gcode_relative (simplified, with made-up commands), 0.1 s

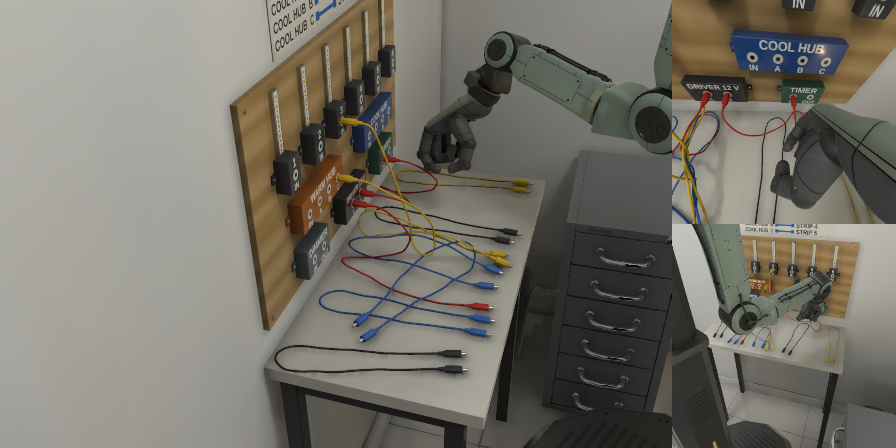R 501 31 108, -27 39 -88, 96 1 -29, 7, tips 22 38 128, 24 75 130, 8 52 89, -13 49 79. Base. Camera -223 1052 780, 61 -59 -53, -72 -69 -6

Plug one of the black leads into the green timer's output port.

G91 G1 X-10.2 Y-2.6 Z-3.2 A0.5 B-1.3 C7.4 S6.6
